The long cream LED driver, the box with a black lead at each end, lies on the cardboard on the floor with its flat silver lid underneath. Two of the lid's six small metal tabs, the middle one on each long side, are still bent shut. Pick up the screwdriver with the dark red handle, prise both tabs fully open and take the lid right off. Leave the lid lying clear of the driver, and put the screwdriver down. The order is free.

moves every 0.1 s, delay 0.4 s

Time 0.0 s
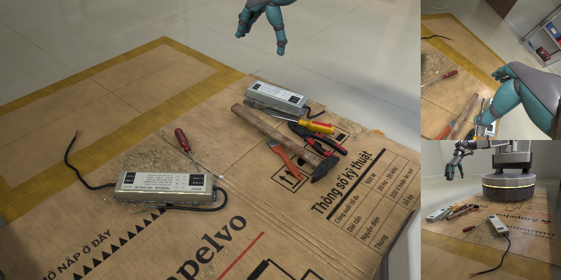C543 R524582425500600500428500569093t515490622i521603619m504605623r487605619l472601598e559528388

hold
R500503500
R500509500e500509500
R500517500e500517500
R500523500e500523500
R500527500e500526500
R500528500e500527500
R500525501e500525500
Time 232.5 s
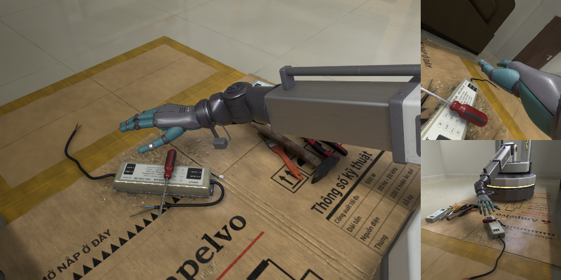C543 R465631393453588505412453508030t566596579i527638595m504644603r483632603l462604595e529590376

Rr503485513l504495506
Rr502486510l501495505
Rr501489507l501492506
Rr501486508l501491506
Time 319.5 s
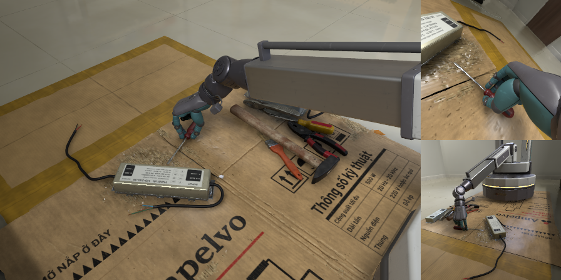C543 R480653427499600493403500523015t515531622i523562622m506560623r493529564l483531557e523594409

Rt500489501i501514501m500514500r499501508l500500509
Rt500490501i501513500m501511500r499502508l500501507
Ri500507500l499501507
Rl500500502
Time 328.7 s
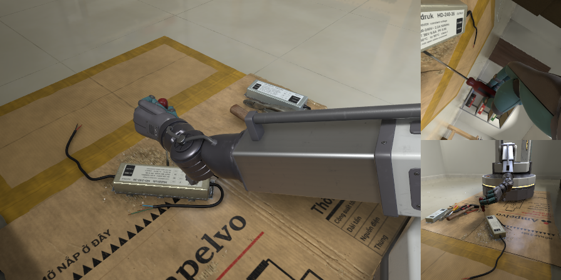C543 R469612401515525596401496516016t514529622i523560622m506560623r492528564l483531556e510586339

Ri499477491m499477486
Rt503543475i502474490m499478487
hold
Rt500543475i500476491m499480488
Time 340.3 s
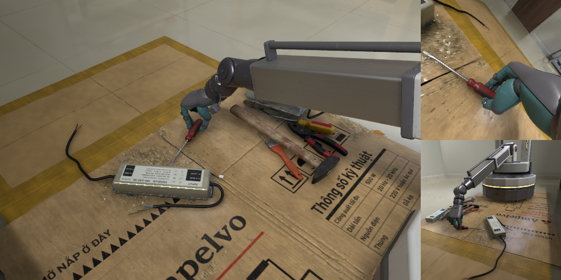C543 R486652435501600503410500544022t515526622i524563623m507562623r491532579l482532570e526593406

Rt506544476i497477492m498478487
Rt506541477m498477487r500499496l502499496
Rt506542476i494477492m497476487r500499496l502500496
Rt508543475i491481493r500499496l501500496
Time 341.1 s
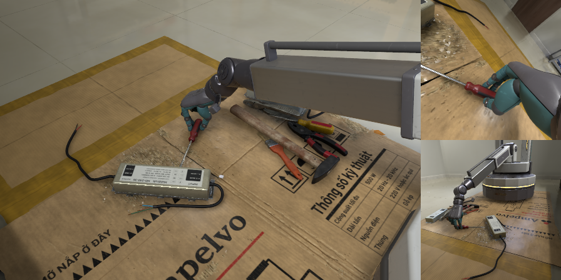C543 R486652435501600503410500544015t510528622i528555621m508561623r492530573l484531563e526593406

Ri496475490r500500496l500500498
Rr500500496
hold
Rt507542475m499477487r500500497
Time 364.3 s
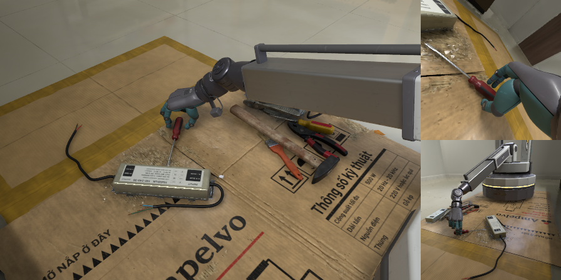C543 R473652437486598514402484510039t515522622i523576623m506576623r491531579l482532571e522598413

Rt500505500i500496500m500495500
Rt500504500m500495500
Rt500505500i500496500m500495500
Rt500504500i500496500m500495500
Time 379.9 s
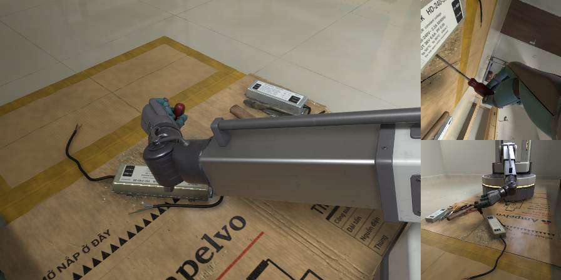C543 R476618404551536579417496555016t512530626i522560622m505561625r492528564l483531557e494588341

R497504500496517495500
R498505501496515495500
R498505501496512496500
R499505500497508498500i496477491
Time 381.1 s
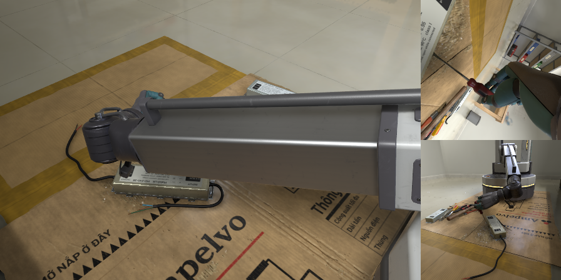C543 R476618404582534546447512584015t514529627i525559622m506559625r492528564l483531557e472587350

R498508507492499500500i496477491
R498510510489499499500
R497510511489498499500
R497510510490496500500
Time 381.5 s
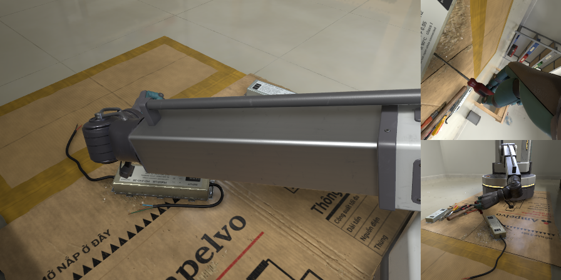C543 R476618405582533546447513584015t514529627i524559622m506559625r492528564l483531557e472586350

R496510508491494501500
R496509506493491503500
R495508504494488504500
R494507502495486505500
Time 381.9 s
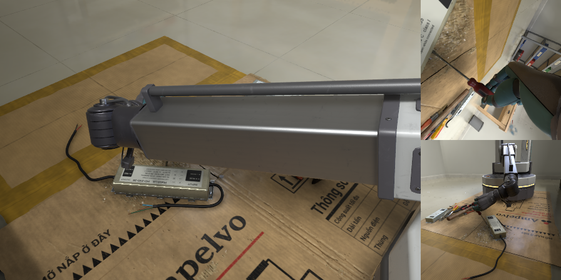C543 R476621410581538544445525580015t514529627i523559622m506559625r492528564l483531557e473583357

R494506502495486505500
R494506502495486505500
R494507502495487504500
R497507503495490504500
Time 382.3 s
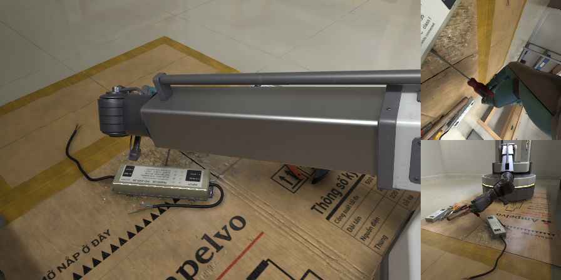C543 R474622413573545551433529569015t514529627i523559622m506559625r492528564l483531557e479581359

R499507504494493505500
R500508504493495505500
R501509505493496505500
R501509505493496505500
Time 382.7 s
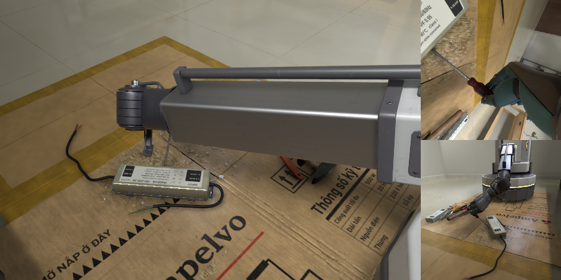C543 R472624416560552561420528554015t515529627i523559622m506559624r492528564l483531557e486579361

R501509505493497505500
R501510505493497505500
R501510505493496505500
R501510505493496505500t511560462m499470482
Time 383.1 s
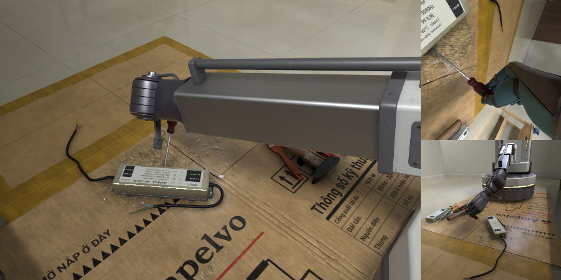C543 R472626418552561560415527546015t515529627i523560622m506559624r492528564l483531557e491578366

R501510505493497505500
R500510506493498505500
R501510506493498504500
R501509505493499504500
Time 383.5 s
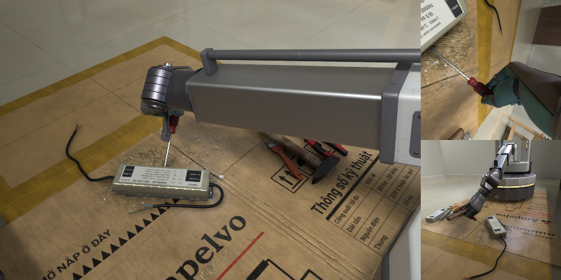C543 R472629421545570556411525539015t516529627i523560622m506559624r492528564l483531557e495578372

R502509505493499504500
R502509505493500503500
R501506504493500503500
R501506505493500503500
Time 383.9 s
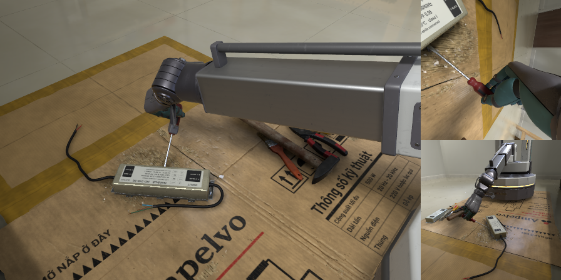C543 R473632423539577551409524533015t515529627i523560622m505559624r492528564l483531557e499579378

R502508506493499504500t509560462m499472483
R502508505493499504500
R501506504495500503500
R501503503497500501500
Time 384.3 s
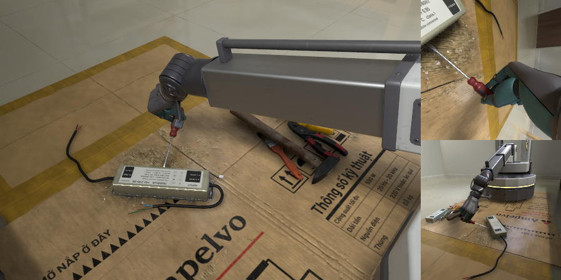C543 R473636425535583543408522531015t517529627i523560622m505559624r492528564l483531557e501579384

Rt506560462m499472483
hold
hold
Rt499530486i496496499m497499498
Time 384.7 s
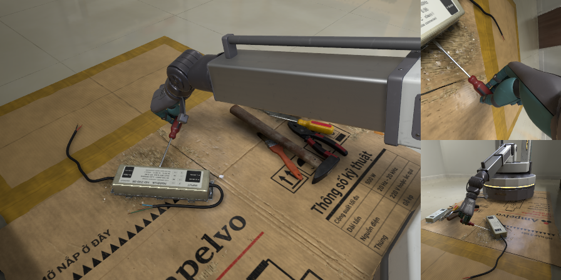C543 R474639427531588536406521529015t518529627i523560622m506558624r492528564l483531557e503580388

Ri496493498m497501498
Ri497489497m496502498
Ri499486497m499495497
Rt503524488m500491496
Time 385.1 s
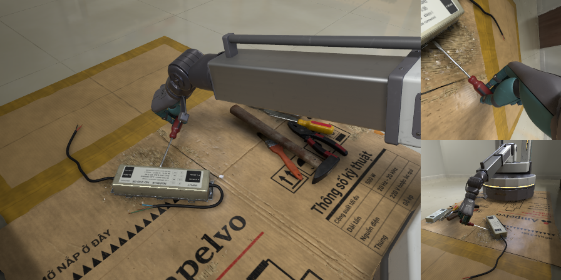C543 R474639427531588536406521528015t518529627i523560622m505558624r492528564l483531557e503580389

Rt504525487m501492496
Rt504525486
hold
hold
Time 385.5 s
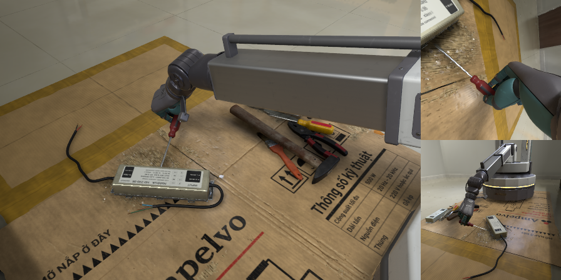C543 R474639427531588536406521528017t513534624i519566623m500565624r492528564l483531557e503580389

hold
R499497503500497500500
R498494506501495499500
R497492507501493499500
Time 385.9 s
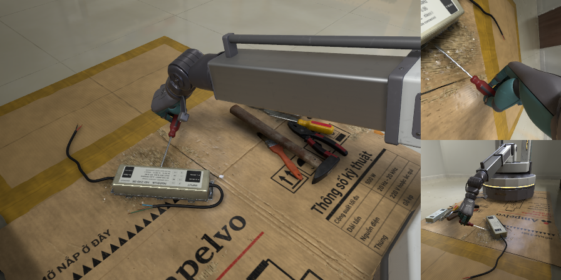C543 R474639427531588536406521528017t513533622i518566623m500565623r492528564l483531557e503580389

R497493507501493499500
R497493506501493499500
R498494505501494499500
R499496503
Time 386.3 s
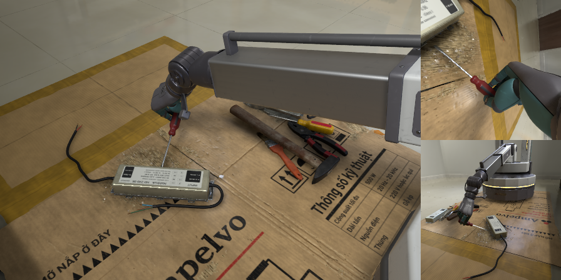C543 R473637428530588538405522524017t513533622i518566623m500565623r492528564l483531557e503578391

hold
R500499501
hold
hold
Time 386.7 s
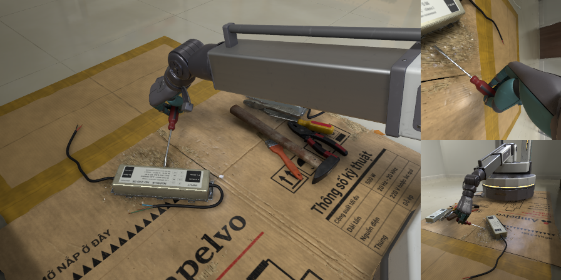C543 R472635431527587542404523515017t513533622i518566623m500565623r492528564l483531557e503576393

hold
R501494496504500501500
R502488491509500501500
R504483486513500501500
R504482484515500502500
R504482482516501502500
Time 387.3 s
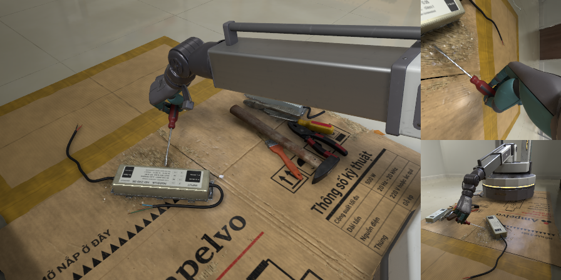C543 R472634431527586543404522516017t513533622i518566623m500565623r492528564l483531557e503576392

R504482481517501502500
R504483480517500502500
R503485480516498501500
R500488481515497501500
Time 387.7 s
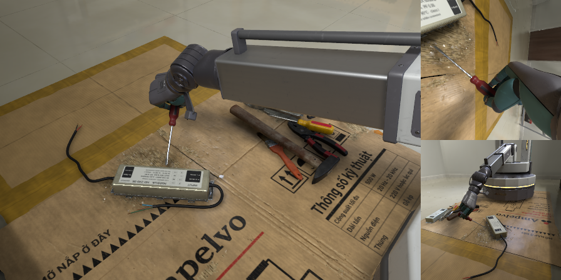C543 R474626425525576560403516520017t513533622i518566623m500565623r492528564l483531557e507574377

R497491482514495500500
R496493483514494500500
R497494483513494500500
R497494482513493500500
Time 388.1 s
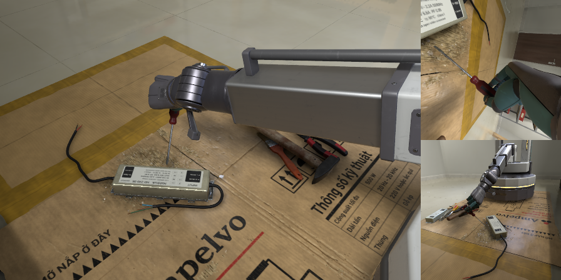C543 R475619418523561576403509521017t513533622i518566623m500565623r492528564l483531557e510575362

R497496482513493499500
R498496482514494499500
R498497482514494500500
R498498481513494500500
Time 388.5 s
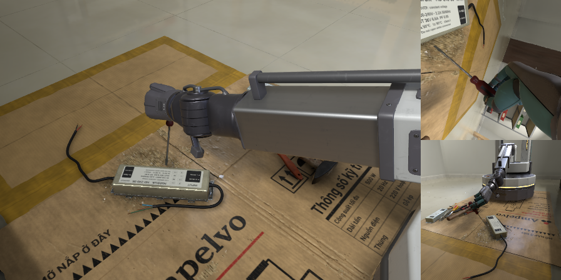C543 R473616411515545588401506514017t513533622i518566623m500565623r492528564l483531557e512579352

R499498482512494500500
R499499485510495500500
R499500488508497500500
R500501490506499499500
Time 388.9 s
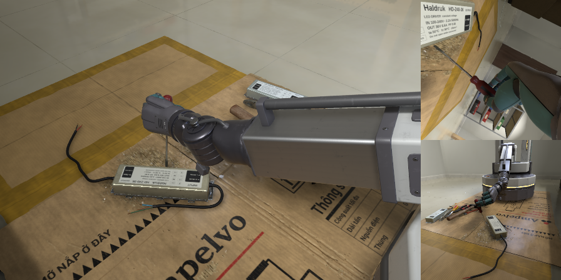C543 R471614403507527596400505506017t513533622i518566623m500565623r492528564l483531557e515585343

R499501491505500499500
R499501491504500500500
R499502491503500500500
R500502491503500500500
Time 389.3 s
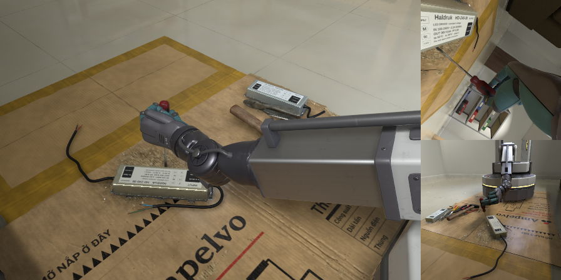C543 R471613398503515599400505502017t513533622i518566623m500565623r492528564l483531557e517590338

R499502492503500499500
R499501495
R500500498501500500500
hold
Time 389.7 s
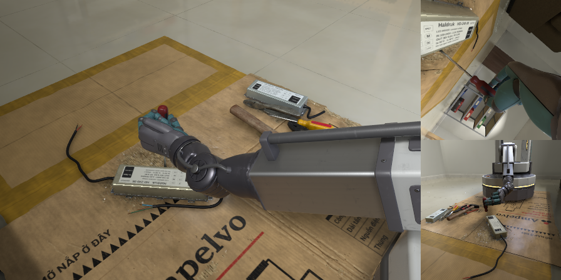C543 R470614394503509600400505502017t513533622i518566623m500565623r492528564l483531557e517592334

R500500500
hold
hold
R499501498502499499500
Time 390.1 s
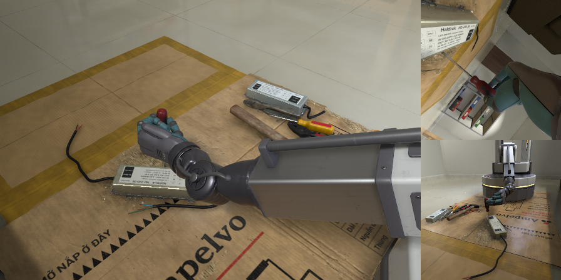C543 R470614392503507600400505502017t513533622i518566623m500565623r492528564l483531557e517593333

R499503496503499499500
R499504495503499499500
R499505496503499499500
R499505498502499499500
R500505500
R500504500
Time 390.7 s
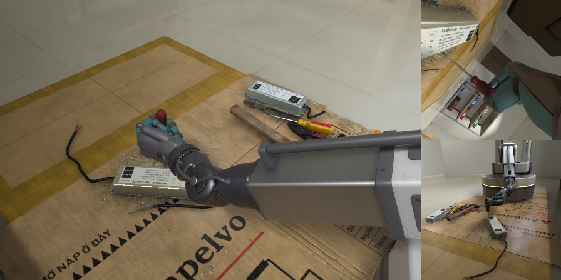C543 R470614391502504600400506501017t513533622i518566623m500565623r492528564l483531557e516595332

R500504500
hold
hold
hold
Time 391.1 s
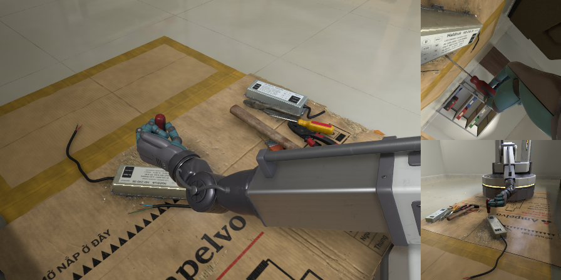C543 R470616390501502600400507500017t513533622i518566623m500565623r492528564l483531557e516597331

R499501504497502499500
R498502507495503498500
R497502509493504497500
R497503509493503498500
R498503509493502499500
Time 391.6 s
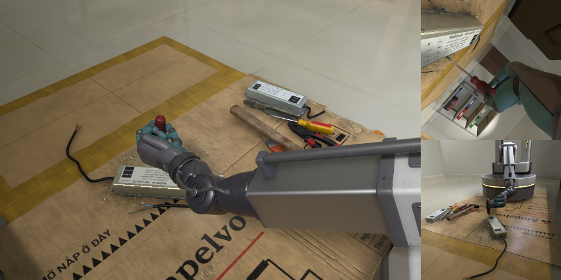C543 R469617390501502600400507501017t513533622i518566623m500565623r492528564l483531557e516597332

R500503509493501500500
R501503509492501500500
R501503509492500500500
R501503509492500500500
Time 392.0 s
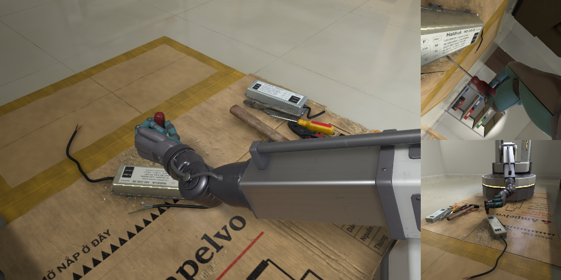C543 R469617394506511599401510505017t512533622i518566623m500565623r492528564l483531557e513593335

R501503509492501501500
R501504509492501501500
R501504509493500500500
R501504509493500500500
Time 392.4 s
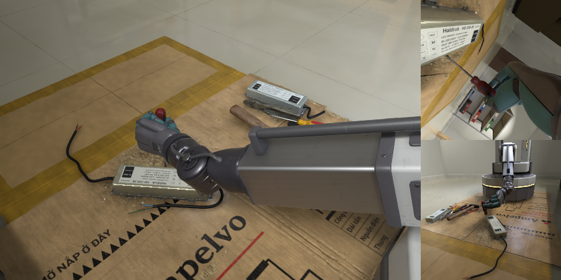C543 R469618398506521598401510504017t512533622i518566623m500565623r492528564l483531557e513590339

R501504508492500500500
R501504508492500501500
R501505509492501501500
R501505509493501500500
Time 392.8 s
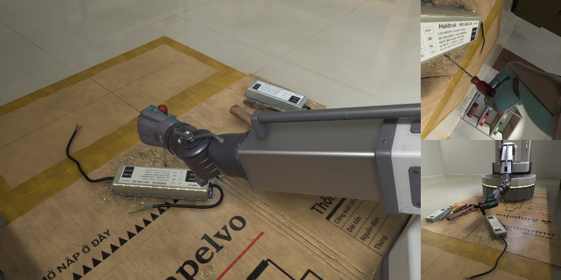C543 R469619402507530595401509504017t512533622i518565623m500565623r492528564l483531557e513587344

R501505507494500500500
hold
hold
R500502500
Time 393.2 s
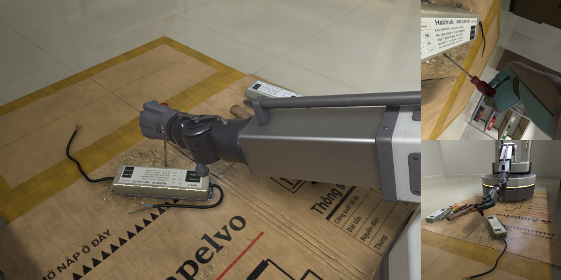C543 R470620405507540591400508504017t512533622i518565623m500564623r492528564l483531557e513584349

hold
hold
R501504503496501500500
R501505507494501500500
R501506508493501500500
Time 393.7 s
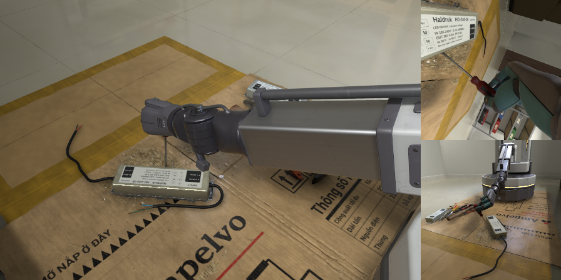C543 R470620406506544590400508503017t512533622i518565623m500564623r492528564l483531557e514583350

R501506508492501500500
R501506508492502500500
R502506508493501500500
R502506507493501500500
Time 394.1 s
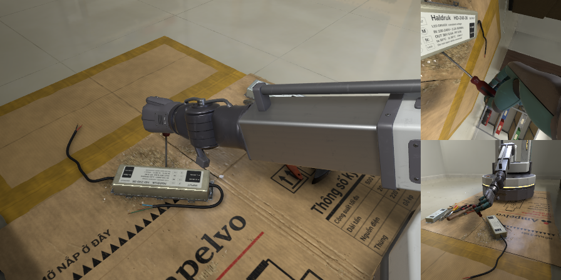C543 R470621409507549587400508503017t512533622i518565623m500564623r492528564l483531557e514582354

R501506507492501501500
R501507508492501501500
R501507508492501500500
R501507507493501500500
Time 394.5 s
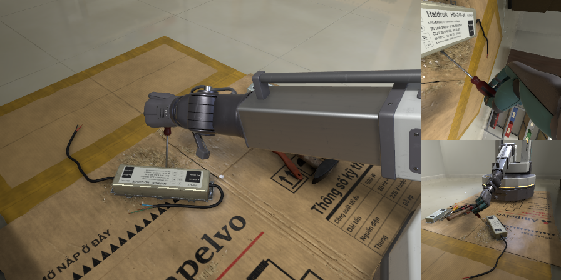C543 R471623412508558581400508504017t512533622i518565623m500564623r492528564l483531557e514581359

R502508507493501500500
R502508507492501500500
R502508507492501500500
R501508506493501501500
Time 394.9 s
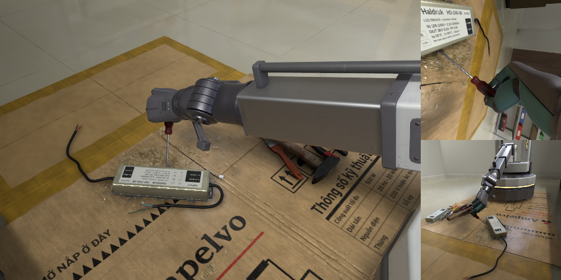C543 R471626415508566575400507504017t512533622i518565623m500564623r492528564l483531557e514579365

R501508506493501501500
R502508506492500500500
R502508506492500500500
R501509505493500500500
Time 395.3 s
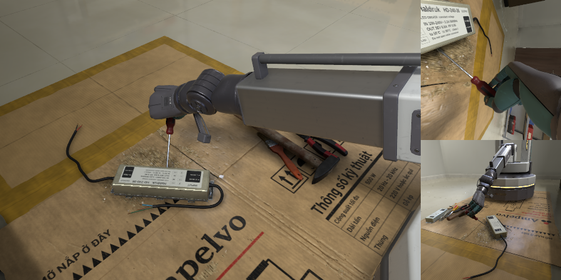C543 R472628418507573568400506505017t512533622i518565623m500564623r492528564l483531557e514579371

R501509505493501501500
R502509505492501501500
R501509505492500500500
R501509505492500500500
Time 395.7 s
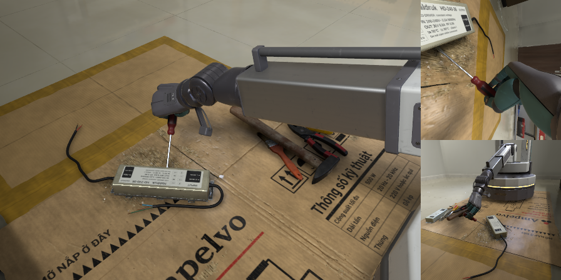C543 R472631420506579560400505504017t512533622i518565623m500564623r492528564l483531557e515579377

R501509505493501500500
R501510504493501501500
R501510504493500501500
R501510504492500500500
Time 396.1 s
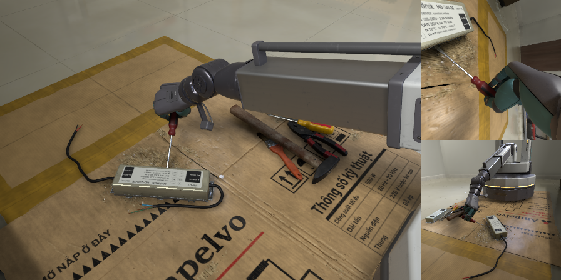C543 R473634423506585552400504504017t512533622i518565623m500564623r492528564l483531557e515580383

R501509503492500500500
R501509503492500501500
R501510503493500501500
R501510503493500500500
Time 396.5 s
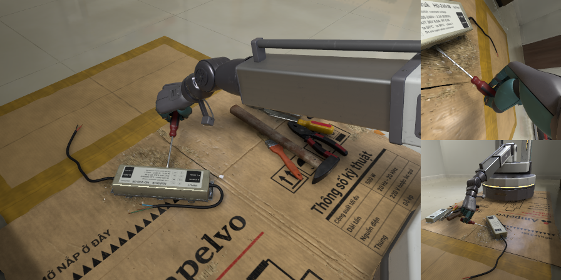C543 R473637425505590543400503505017t512533622i518565623m500564623r492528564l483531557e516582389

R501509502493500500500
hold
R500504499498500500500
R500502498
